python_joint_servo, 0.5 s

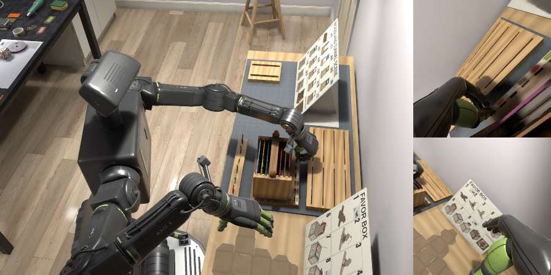R joints 16 114 13 122 104 -70 37, 374 -344 383, 0 0 -100, 100 0 0, 96, tips 15 -12 123, 21 106 124, 4 106 125, -13 107 122, -28 104 102. L joints 71 10 -65 50 46 -75 14, 645 108 77, -19 27 -94, -92 29 27, 0, tips 15 -39 125, 24 -55 125, 6 -53 125, -10 -41 60, -22 -40 55. Torso joints 464. Base. Camera 308 -893 1332, -1 67 -74, 100 -7 -7
right.servo_j([0.275, 1.987, 0.222, 2.133, 1.819, -1.222, 0.642])
right.gripper.move(0.096)
right.move_thumb(0.015, -0.012, 0.123)
right.move_index(0.021, 0.106, 0.124)
right.move_middle(0.004, 0.106, 0.125)
right.move_ring(-0.013, 0.107, 0.122)
right.move_little(-0.028, 0.104, 0.102)
left.servo_j([1.232, 0.175, -1.135, 0.881, 0.800, -1.317, 0.252])
left.gripper.move(0.000)
left.move_thumb(0.015, -0.039, 0.125)
left.move_index(0.024, -0.055, 0.125)
left.move_middle(0.006, -0.053, 0.125)
left.move_ring(-0.010, -0.041, 0.060)
left.move_little(-0.022, -0.040, 0.055)
torso.move(0.464)
base.move(0.000, 0.000, 0.000)

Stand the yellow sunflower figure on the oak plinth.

right.servo_j([0.274, 1.988, 0.223, 2.133, 1.819, -1.222, 0.642])
left.servo_j([1.257, 0.136, -1.072, 0.711, 0.901, -1.332, 0.158])
left.move_thumb(0.015, -0.046, 0.123)
left.move_index(0.023, -0.052, 0.125)
left.move_middle(0.007, -0.050, 0.125)
left.move_ring(-0.010, -0.041, 0.061)
left.move_little(-0.021, -0.040, 0.055)
